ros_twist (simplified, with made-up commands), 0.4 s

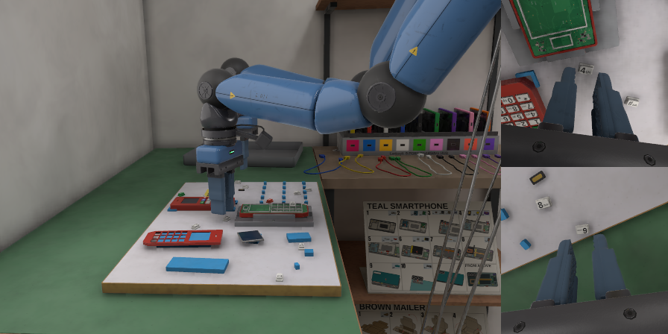R 541 -304 67, 0 1 -100, 97 -24 0, 20. L 535 -22 47, 0 0 -100, 36 93 0, 20. Base. Camera 385 833 322, 11 -97 -22, -99 -10 -3

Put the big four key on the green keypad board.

right_twist: {linear: {x: 0.000, y: 0.000, z: 0.000}, angular: {x: 0.00, y: 0.00, z: 0.00}}
right_gripper: {position: 0.020}
left_twist: {linear: {x: 0.000, y: 0.001, z: -0.029}, angular: {x: 0.00, y: 0.00, z: -0.02}}
left_gripper: {position: 0.020}
cmd_vel: {linear: {x: 0.000, y: 0.000}, angular: {z: 0.000}}
